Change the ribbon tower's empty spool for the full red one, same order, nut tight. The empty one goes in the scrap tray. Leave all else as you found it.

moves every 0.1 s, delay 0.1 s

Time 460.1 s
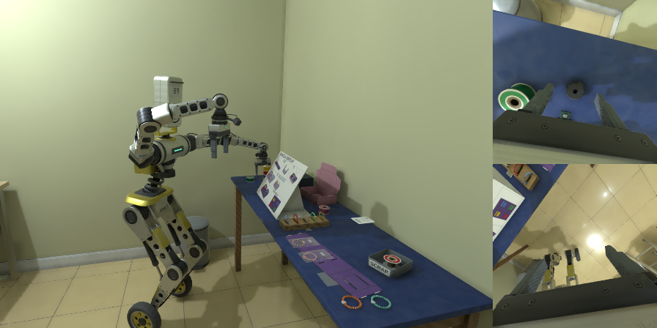C513 R472560542500600500469500405110e402524534 L528644760500600500597500524078e460572742

hold
L500500500
hold
L500500500500500500460
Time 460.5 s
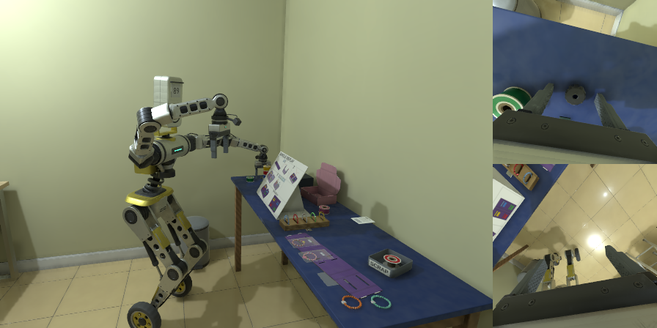C513 R472560542500600500469500405110e402524534 L528647760500600500597500524078e461574742

L500500500500500500460
L500500500500500500463
hold
L500498500
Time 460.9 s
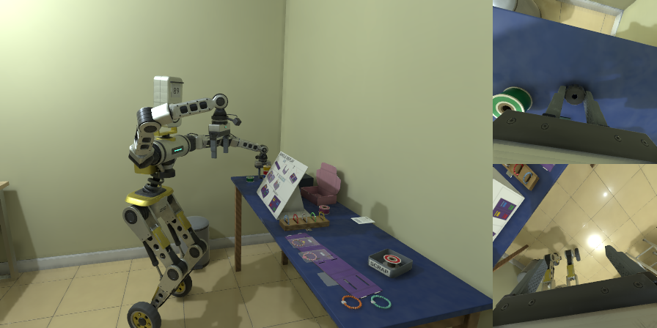C513 R472560542500600500469500405110e402524534 L528647760500600500597500524034e461574742

L500490500
L499479500500499500500
L493467497500493500500
L484459494500486500500
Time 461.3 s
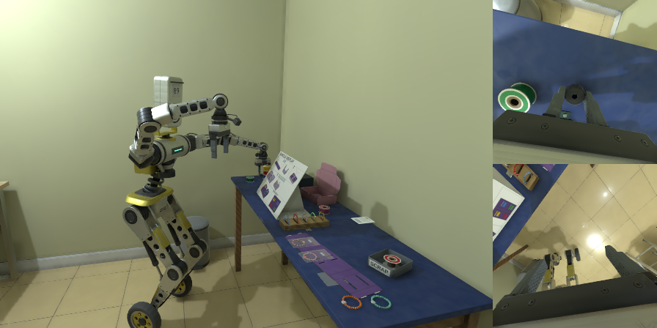C513 R472560542500600500469500405110e402524534 L528641760500600500597500526034e460572743

L474458491500483500500
L468461488500482500500
L472460483500481501500
L481459478500479501500
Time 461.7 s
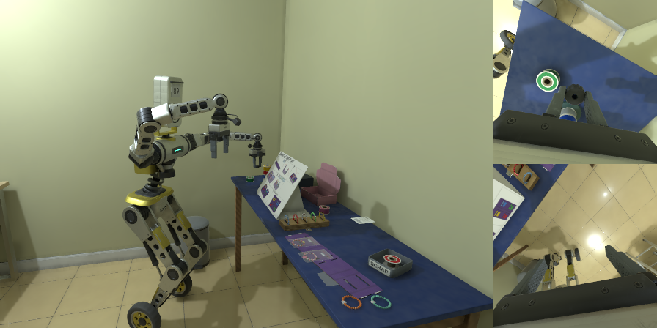C513 R472560542500600500469500405110e402524534 L516623755501600501587499550034e445568754

L498461472500479501500
L515464469499480501500
L527468467499481501500
L532471468500482500500e532475471
